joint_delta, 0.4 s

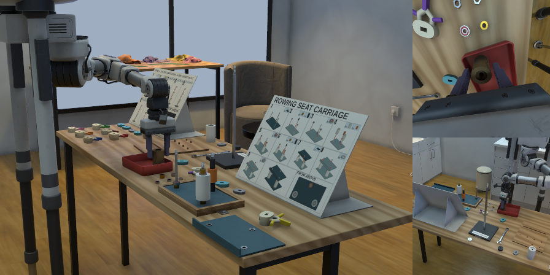R joints -54 87 103 144 102 85 1, 508 -87 62, 0 0 -100, -100 2 0, 52. Torso joints 592. Base. Camera -299 -1731 539, 51 83 -23, 85 -52 0

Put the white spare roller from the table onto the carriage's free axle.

R484551365504361538521501 B500500500
